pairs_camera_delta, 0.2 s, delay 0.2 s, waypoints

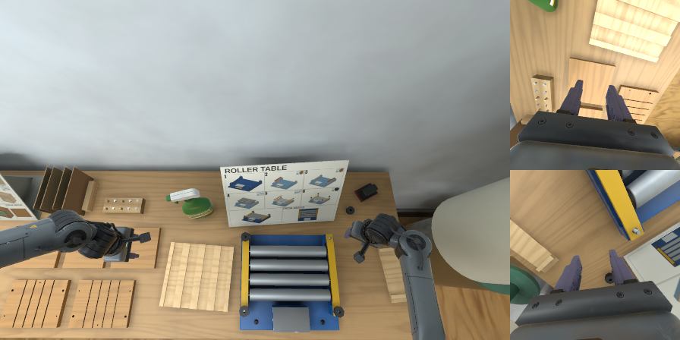R 360 241 889, 0 36 93, -91 -38 15, 52. L -390 250 809, 0 36 93, -1 93 -36, 44. Base. Head 0 69. Camera 1010, 0 -36 -93

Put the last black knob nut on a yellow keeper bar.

R: position x=+23 y=-69 z=+45 rotation rx=+0.0 ry=-5.6 rz=-13.8 | L: position x=+0 y=+0 z=+0 | base forward=+0 left=+0 turn_left=+0.0
